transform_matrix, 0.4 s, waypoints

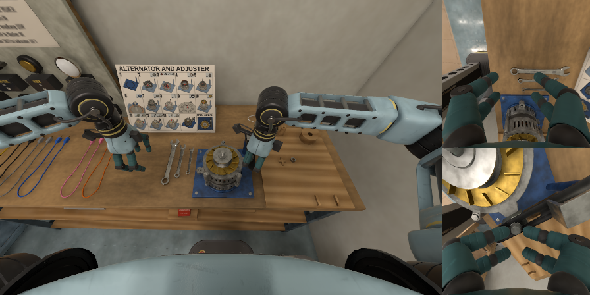R 390 -116 133, -2 -3 -100, 86 -51 0, 16, tips 19 -16 109, 19 17 109, -19 17 109, -19 -16 109. L 379 259 164, 1 0 -100, 100 0 1, 55, tips 19 35 132, 19 -36 131, -19 -35 131, -19 35 131. Base. Head 0 54. Camera 126 1 577, 58 0 -81, 0 -100 0
right matrix: 0.508 0.861 -0.019 0.390 0.861 -0.509 -0.026 -0.116 -0.032 -0.003 -0.999 0.133; gripper: 0.016; thumb: 0.019 -0.016 0.109; index: 0.019 0.017 0.109; middle: -0.019 0.017 0.109; ring: -0.019 -0.016 0.109
left matrix: 0.004 1.000 0.005 0.379 1.000 -0.004 -0.001 0.259 -0.001 0.005 -1.000 0.164; gripper: 0.055; thumb: 0.019 0.035 0.132; index: 0.019 -0.036 0.131; middle: -0.019 -0.035 0.131; ring: -0.019 0.035 0.131
base: 0.000 0.000 0.000
head: 0.001 0.950

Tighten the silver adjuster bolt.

right matrix: 0.506 0.862 -0.018 0.391 0.862 -0.506 -0.026 -0.116 -0.031 -0.002 -1.000 0.133; gripper: 0.007; thumb: 0.019 -0.012 0.110; index: 0.019 0.012 0.109; middle: -0.019 0.012 0.109; ring: -0.019 -0.011 0.109
left matrix: 0.004 1.000 0.005 0.379 1.000 -0.004 0.000 0.259 0.000 0.005 -1.000 0.163; thumb: 0.019 0.036 0.131; index: 0.019 -0.035 0.131; ring: -0.019 0.034 0.131
head: 0.000 0.950
